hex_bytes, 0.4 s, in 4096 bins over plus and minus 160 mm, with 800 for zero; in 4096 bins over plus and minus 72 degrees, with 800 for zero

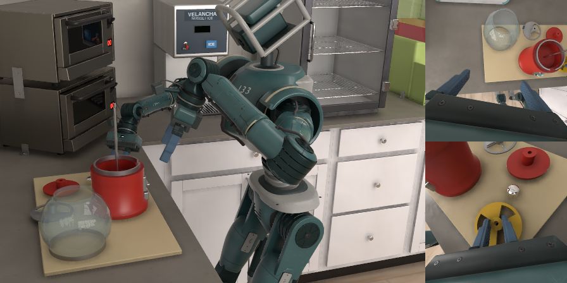R -303 720 1693, -19 77 -61, -96 0 30, 25. L -104 480 1267, -43 90 -3, -6 0 100, 110. Base. Camera 1672, 1 34 94, 100 -2 0

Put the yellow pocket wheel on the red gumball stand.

8498007A8800800800FFF800800800800800800000800800800
